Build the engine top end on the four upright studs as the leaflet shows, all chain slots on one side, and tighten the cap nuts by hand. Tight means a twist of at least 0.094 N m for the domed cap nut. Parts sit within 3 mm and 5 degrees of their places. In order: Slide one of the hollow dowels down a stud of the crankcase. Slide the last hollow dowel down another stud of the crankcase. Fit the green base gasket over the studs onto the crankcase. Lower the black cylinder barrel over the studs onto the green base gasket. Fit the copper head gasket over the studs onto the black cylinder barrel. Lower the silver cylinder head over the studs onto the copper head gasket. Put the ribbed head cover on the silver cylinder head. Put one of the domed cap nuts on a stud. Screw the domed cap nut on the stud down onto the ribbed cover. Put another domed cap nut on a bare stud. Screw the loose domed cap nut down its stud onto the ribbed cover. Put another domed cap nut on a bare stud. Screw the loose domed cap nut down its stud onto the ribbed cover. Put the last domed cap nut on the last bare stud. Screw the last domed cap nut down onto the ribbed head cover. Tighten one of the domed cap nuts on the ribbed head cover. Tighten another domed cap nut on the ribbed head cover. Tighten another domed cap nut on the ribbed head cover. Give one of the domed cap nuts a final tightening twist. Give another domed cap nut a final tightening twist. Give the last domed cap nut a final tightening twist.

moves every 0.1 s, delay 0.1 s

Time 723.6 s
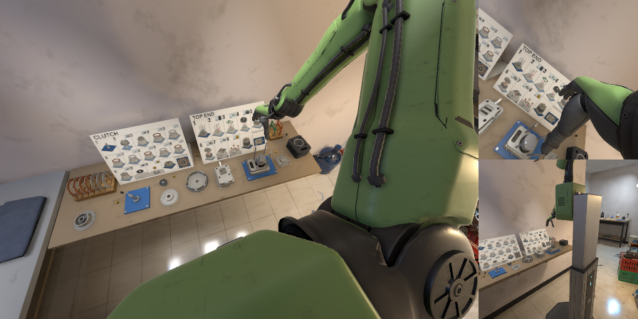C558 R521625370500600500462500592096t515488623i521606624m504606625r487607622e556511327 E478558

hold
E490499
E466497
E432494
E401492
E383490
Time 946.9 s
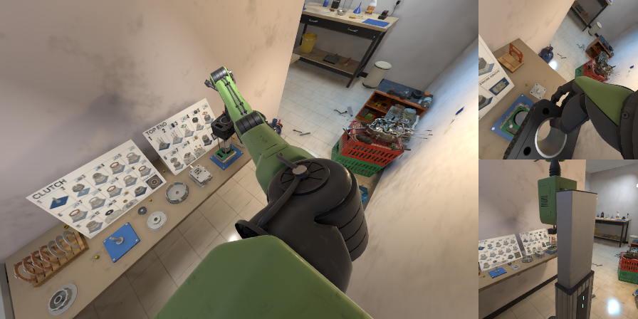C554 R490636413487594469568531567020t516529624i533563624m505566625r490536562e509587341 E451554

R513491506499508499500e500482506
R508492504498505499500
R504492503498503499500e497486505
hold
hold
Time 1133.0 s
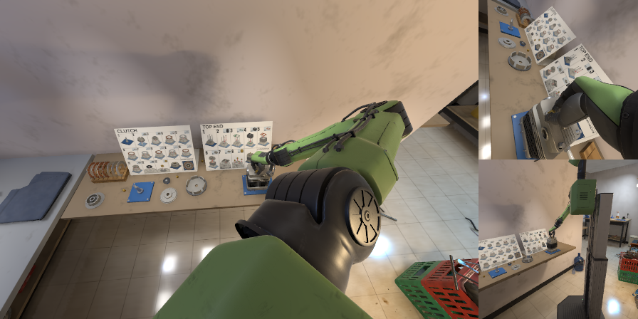C554 R521669356504600501429502571002t528532626i521556626m506543574r490540566e584566323 E451554

R502500499499512502500t501520494
R502500499500512501500t501524492
R501501500500512501500
R501501501500513502500
R502501501500513502500
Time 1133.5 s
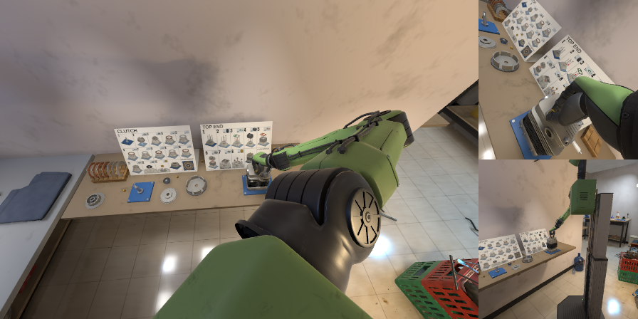C554 R521669356500600500446500584001t526535626i522558627m506543574r490541566e586570320 E451554

R502501501500511502500t505505498
R501501502500507501500t505507496
Rt502510495
Rt501511495
Rt501512495
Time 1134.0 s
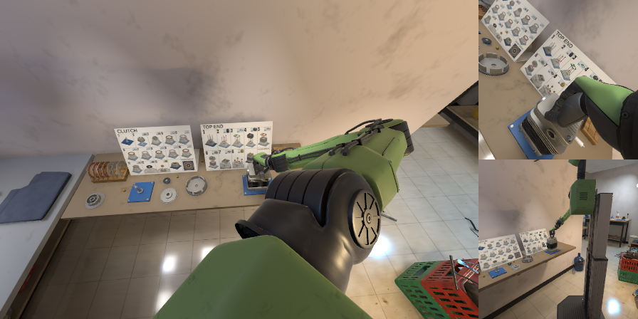C554 R522669356498600500455499590000t531536624i521556626m506543574r490541566e588573317 E451554

R503500500t494501498i500507500
R503501500499501500500t486488499
Rt485485499i499507500
Rt488479500i500507501
R500500501t499491502i500506502
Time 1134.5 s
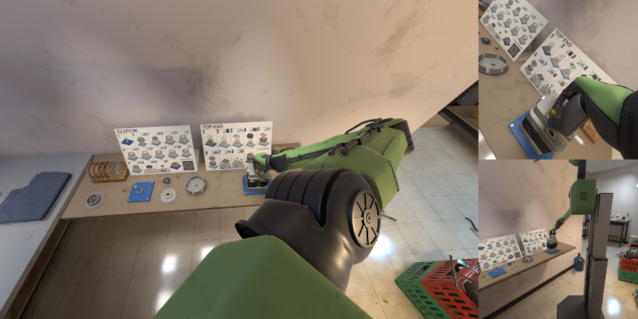C554 R522669356498600499456500590016t518523622i521563626m506543574r490540566e587572317 E451554

Rt505501502i501503501
Rt506509501i501500501
Ri502498501
Rt502504500i502496500
Rt501502500i501496499
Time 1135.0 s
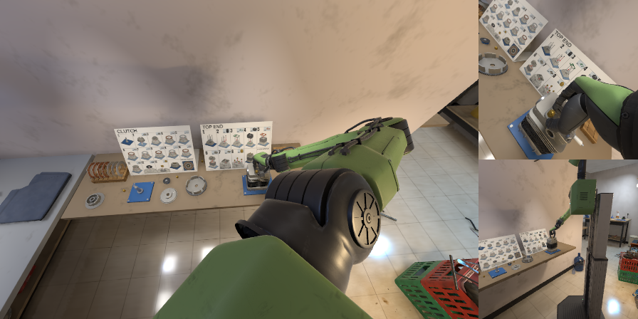C554 R522669356498600500456499590012t523526624i523563628m506543574r490540566e587572318 E451554

Ri500498499
Ri499501499
Ri497503499
R500500499t491500500i492505498
R499495499500502498500t491497500i491509498
